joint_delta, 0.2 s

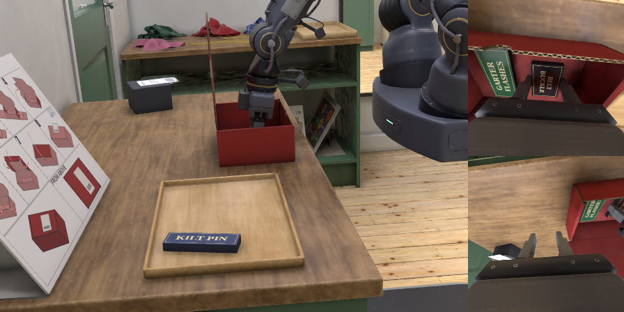R joints -14 15 -9 133 99 -19 -103, 425 -200 136, 50 -1 -87, 1 100 0, 41. L joints -52 62 -43 104 34 27 -4, 467 43 20, 17 0 -99, 0 100 0, 57. Torso joints 489. Base. Camera 540 1277 407, -2 -95 -31, -100 4 -6

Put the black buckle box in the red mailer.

L500501500499500500501512 B500500500
